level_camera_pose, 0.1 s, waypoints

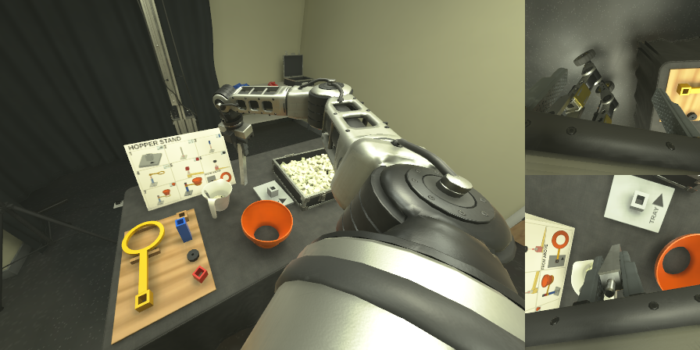R -76 336 584, 14 96 23, 83 1 -55, 20. L -376 310 -145, 0 100 0, -20 0 98, 110. Base. Camera 616, 0 61 79, 100 0 0
R481584396514596523583501445020 L406578214500600500480500598110 B500500500

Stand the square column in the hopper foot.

R500591402520596517563501423000 L406578214500600500481500598110
